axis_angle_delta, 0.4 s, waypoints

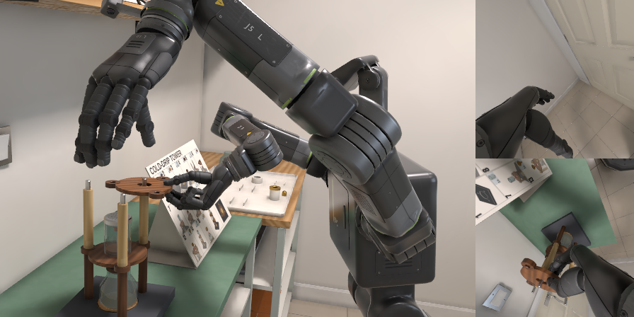R 497 32 277, 100 7 5, 5 3 -100, 2, tips 16 37 124, 24 54 126, 8 54 125, -10 43 56, -22 42 51. L 519 481 467, 0 0 -100, -47 -88 0, 96, tips 15 12 123, 21 -106 124, 4 -106 125, -13 -107 122, -28 -104 102. Base. Camera 407 1069 597, -5 -97 -23, -100 4 6

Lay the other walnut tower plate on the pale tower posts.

right position: 0.1 0.2 3.5; rotation: -0.87 0.47 -0.16 1.4; gripper: 0.0; thumb: 0.5 3.4 -1.7; index: -0.4 -1.6 -0.7; middle: -0.4 -1.7 -1.0; ring: 0.0 0.0 0.0; little: 0.0 0.0 0.0
left position: 0.0 0.0 0.0
base: 0.0 0.0 0.0
